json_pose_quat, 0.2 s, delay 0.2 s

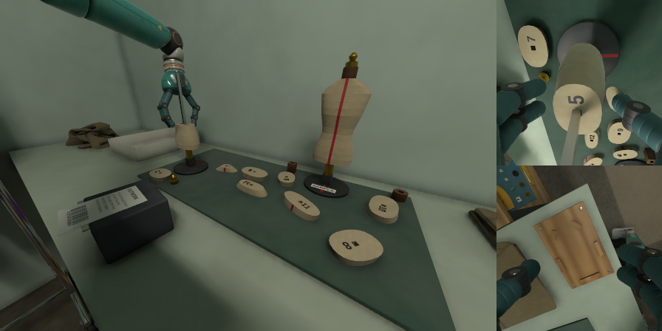R 364 -399 1091, 0 0 -100, -100 8 0, 72, tips 0 -46 146, 12 44 146, -12 44 146. L 341 641 968, -7 -23 -97, 98 17 -11, 62, tips 0 40 145, 12 -38 147, -12 -40 147. Base. Head 52 24. Camera 165 72 1056, 57 72 -40, 78 -62 0
{"right": {"position": [0.364, -0.399, 1.091], "rotation": [0.000, 0.677, -0.736, 0.001], "gripper": 0.072, "thumb": [0.000, -0.046, 0.146], "index": [0.012, 0.044, 0.146], "middle": [-0.012, 0.044, 0.146]}, "left": {"position": [0.341, 0.641, 0.968], "rotation": [0.046, 0.636, 0.762, -0.111], "gripper": 0.062, "thumb": [0.000, 0.040, 0.145], "index": [0.012, -0.038, 0.147], "middle": [-0.012, -0.040, 0.147]}, "base": [0.000, 0.000, 0.000], "head": [0.900, 0.415]}

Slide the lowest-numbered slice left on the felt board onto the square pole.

{"right": {"position": [0.363, -0.399, 1.091], "gripper": 0.073}, "left": {"position": [0.339, 0.652, 0.983], "rotation": [0.047, 0.636, 0.762, -0.110], "gripper": 0.065, "thumb": [0.000, 0.042, 0.145], "index": [0.012, -0.040, 0.147], "middle": [-0.012, -0.042, 0.147]}}
